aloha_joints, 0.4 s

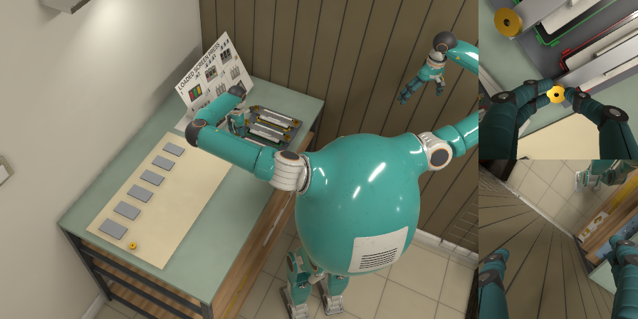R joints -17 109 63 122 -55 106 137, 268 -350 1153, 0 0 -100, 0 100 0, 126, tips 0 -75 146, 12 74 147, -12 74 147. L joints 78 68 -75 96 -92 76 -120, 489 287 860, 0 -1 -100, -97 -26 0, 15, tips 0 16 145, 12 -14 146, -12 -17 147. Torso joints 472. Base. Camera -711 571 2262, 60 -15 -79, -23 -97 0
[1.357, 1.188, -1.304, 1.670, -1.609, 1.327, -2.103, 0.12, 0.000, 0.016, 0.145, 0.012, -0.014, 0.146, -0.012, -0.017, 0.147, -0.297, 1.911, 1.092, 2.126, -0.962, 1.849, 2.394, 1.00, 0.000, -0.075, 0.146, 0.012, 0.074, 0.147, -0.012, 0.074, 0.147, 0.472, 0.000, 0.000, 0.000]

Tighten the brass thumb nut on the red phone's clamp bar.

[1.360, 1.197, -1.309, 1.671, -1.603, 1.328, -2.855, 0.00, 0.000, -0.006, 0.134, 0.012, 0.001, 0.140, -0.012, 0.001, 0.139, -0.296, 1.910, 1.094, 2.127, -0.961, 1.850, 2.396, 1.00, 0.000, -0.075, 0.146, 0.012, 0.074, 0.147, -0.012, 0.074, 0.147, 0.472, 0.000, 0.000, 0.000]
